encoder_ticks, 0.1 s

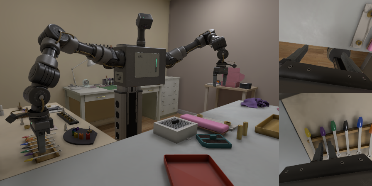R joints -48 115 -2 80 -39 24 8, 383 -702 27, 0 0 -100, -100 -9 0, 16. L joints -35 129 34 119 -67 23 146, 433 419 212, 0 0 -100, 0 -100 0, 110. Torso joints 670. Base. Camera 1108 -757 365, -80 57 -18, 58 82 2
1496,3358,2027,2958,1603,2324,2135,16,1645,3514,2430,3402,1287,2304,3712,110,670,0,0,2048

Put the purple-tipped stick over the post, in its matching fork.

1500,3356,2025,2961,1602,2321,2135,0,1645,3514,2430,3402,1287,2304,3712,110,670,0,0,2048
